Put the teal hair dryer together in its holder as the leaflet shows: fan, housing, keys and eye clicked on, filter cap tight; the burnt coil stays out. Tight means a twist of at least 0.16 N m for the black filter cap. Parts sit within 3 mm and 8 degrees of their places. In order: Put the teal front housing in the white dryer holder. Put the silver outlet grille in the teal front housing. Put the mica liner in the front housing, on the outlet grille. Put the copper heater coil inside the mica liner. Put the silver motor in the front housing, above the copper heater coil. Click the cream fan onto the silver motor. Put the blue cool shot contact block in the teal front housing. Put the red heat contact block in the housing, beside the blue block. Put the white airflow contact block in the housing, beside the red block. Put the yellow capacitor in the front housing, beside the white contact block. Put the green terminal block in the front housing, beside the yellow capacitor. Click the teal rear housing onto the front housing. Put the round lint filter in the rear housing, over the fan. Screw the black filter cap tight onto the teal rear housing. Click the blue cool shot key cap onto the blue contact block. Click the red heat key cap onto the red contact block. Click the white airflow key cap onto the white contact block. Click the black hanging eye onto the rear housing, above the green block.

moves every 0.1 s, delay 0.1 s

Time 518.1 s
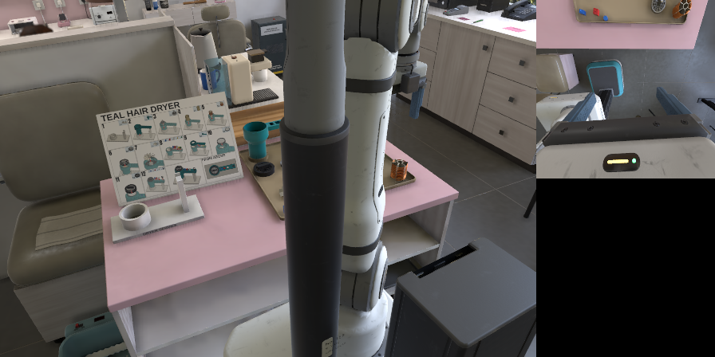C534 R561603456501600501589499545110e525522372

hold
B500500498
B500500494
B500500486
B500500476
R501500500 B500500466
B500500457
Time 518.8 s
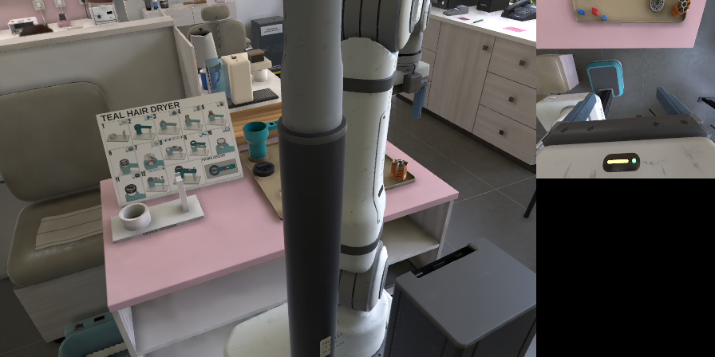C534 R563603455501600501590499543110e525522372

B500500449
B501500440
B501500431
R501500500 B500500422
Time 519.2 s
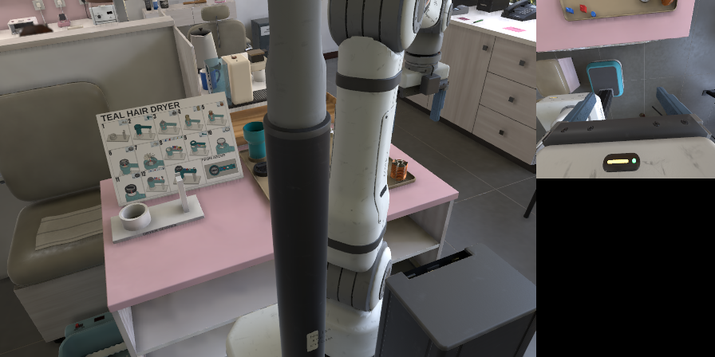C534 R574603451501600501594499533110e528522373

B500500414
B501499408
B501499401
R500501501 B500500394
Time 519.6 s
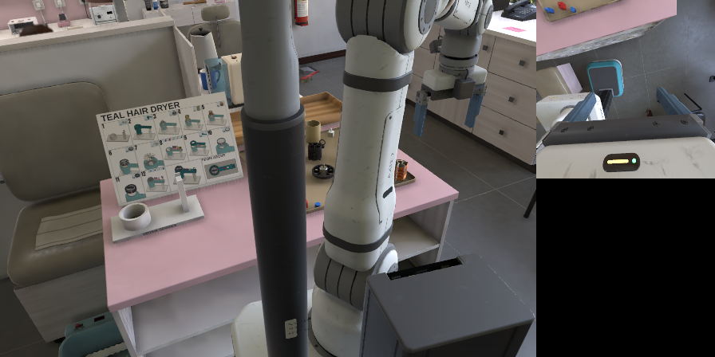C534 R590603442501600501599499517110e531522373

B500500388
R501499498 B501498386
R502501503500501500500 B501498380
B498501377
